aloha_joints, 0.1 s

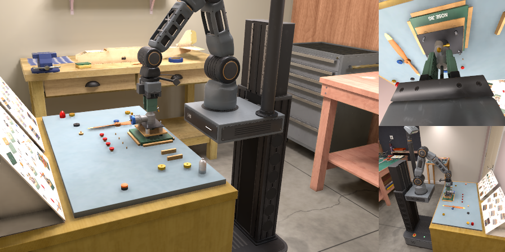R joints -7 9 130 0 40 7, 390 40 139, 1 0 -100, 0 100 0, 21. Torso joints 532. Base. Camera 852 1285 550, -42 -84 -34, -90 44 2
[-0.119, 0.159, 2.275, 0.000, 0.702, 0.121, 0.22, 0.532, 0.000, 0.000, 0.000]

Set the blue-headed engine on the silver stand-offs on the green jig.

[-0.119, 0.159, 2.276, 0.000, 0.701, 0.121, 0.38, 0.532, 0.000, 0.000, 0.001]
